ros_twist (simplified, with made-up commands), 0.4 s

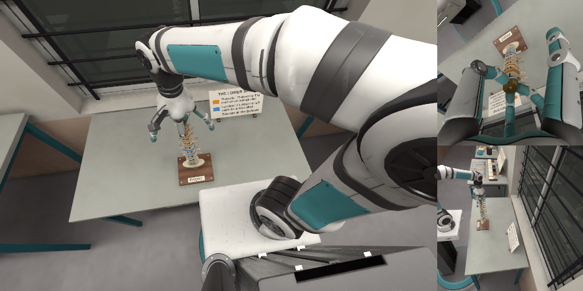R 352 238 385, -1 0 -100, 100 8 -1, 19, tips 0 -17 132, 92 -30 144, 11 15 132, -10 14 132, -89 -29 145. Base. Camera 6 178 861, 47 -8 -88, -16 -99 0

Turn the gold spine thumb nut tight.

twist: {linear: {x: 0.000, y: 0.001, z: 0.000}, angular: {x: 0.01, y: -0.02, z: -1.31}}
gripper: {position: 0.004}
thumb: {thumb_x: 0.000, thumb_y: 0.000, thumb_z: 0.000}
index: {index_x: 0.000, index_y: 0.000, index_z: 0.000}
middle: {middle_x: 0.000, middle_y: 0.000, middle_z: 0.000}
ring: {ring_x: 0.000, ring_y: 0.000, ring_z: 0.000}
little: {little_x: 0.000, little_y: 0.000, little_z: 0.000}
cmd_vel: {linear: {x: 0.000, y: 0.000}, angular: {z: 0.000}}
